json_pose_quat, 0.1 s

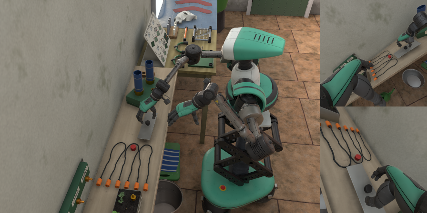R 572 180 86, 0 -1 -100, 86 52 0, 56, tips 15 11 124, 24 82 126, 7 82 126, -10 40 66, -22 39 59. L 350 429 335, 0 0 -100, -100 1 0, 96, tips 15 12 123, 21 -106 124, 4 -106 125, -13 -107 122, -28 -104 102. Base. Camera 289 1436 1316, 12 -74 -66, -99 -15 -2
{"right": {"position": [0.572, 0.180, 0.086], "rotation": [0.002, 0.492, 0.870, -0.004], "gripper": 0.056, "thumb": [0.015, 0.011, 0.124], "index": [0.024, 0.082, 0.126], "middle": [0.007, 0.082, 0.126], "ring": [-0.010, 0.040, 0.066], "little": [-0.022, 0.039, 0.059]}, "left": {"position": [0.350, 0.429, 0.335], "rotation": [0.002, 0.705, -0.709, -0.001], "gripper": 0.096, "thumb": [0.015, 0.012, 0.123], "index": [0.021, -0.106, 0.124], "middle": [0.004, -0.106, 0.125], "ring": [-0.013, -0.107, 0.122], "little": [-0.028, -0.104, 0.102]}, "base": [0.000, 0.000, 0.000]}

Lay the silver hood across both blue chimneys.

{"right": {"position": [0.573, 0.181, 0.068], "gripper": 0.048, "thumb": [0.015, 0.016, 0.124], "index": [0.024, 0.077, 0.126], "middle": [0.007, 0.076, 0.126], "little": [-0.021, 0.039, 0.059]}, "left": {"position": [0.351, 0.429, 0.335]}}
